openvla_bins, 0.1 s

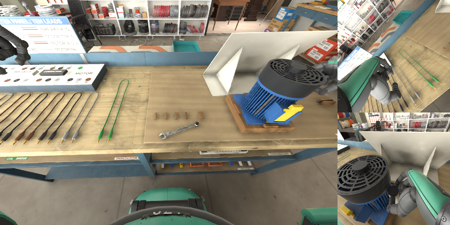R 471 -88 394, -64 57 52, -17 -76 62, 14, tips 16 26 107, 17 66 108, 6 45 63, -10 43 56, -22 42 51. L -336 -91 246, 0 63 78, -15 77 -62, 13, tips 17 -27 106, 18 -67 108, 6 -43 74, -10 -40 66, -22 -39 59. Base. Head -2 43. Camera 410, 0 -63 -78

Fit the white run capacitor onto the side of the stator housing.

128 130 130 128 128 128 0 128 128 128 128 128 128 128 128 128 128 128 128 128 128 128 128 128 128 128 128 128 34 128 128 128 128 128 128 128 128 128 128 128 128 128 128 128 128 128 128 128 128
